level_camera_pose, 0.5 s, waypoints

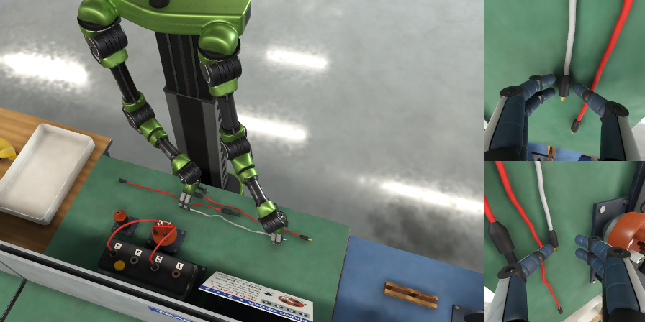R -251 1790 874, -27 89 -37, -30 -45 -84, 33, tips 0 -26 145, 12 24 147, -12 24 147. L 162 1833 730, 9 98 -16, 32 13 94, 27, tips 0 22 145, 12 -22 147, -12 -21 147. Base. Camera 1852, 0 85 52, 100 0 0
R437947468473589463470455416033t500500500i500500500m500500500 L541958433509598484532513594027t500500500i500500500m500500500 B500500500

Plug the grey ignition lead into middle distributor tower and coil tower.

R437947469473589463470455416033 L540959433508598483532513594010t500492501i500510500m500510500
